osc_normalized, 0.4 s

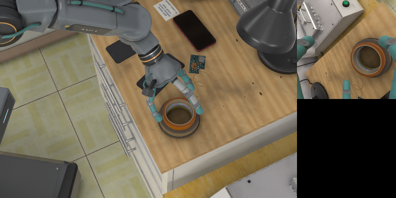R 697 159 125, 54 -36 -76, -61 45 -65, 125, tips 0 -70 146, 61 35 147, -61 35 147. Camera 732 -399 1205, -10 46 -88, 99 17 -3

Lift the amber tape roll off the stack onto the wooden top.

[-0.002, 0.000, -0.017, -0.032, -0.021, 0.034, -0.77, 0.000, 0.000, 0.000, 0.000, 0.000, 0.000, 0.000, 0.000, 0.000]
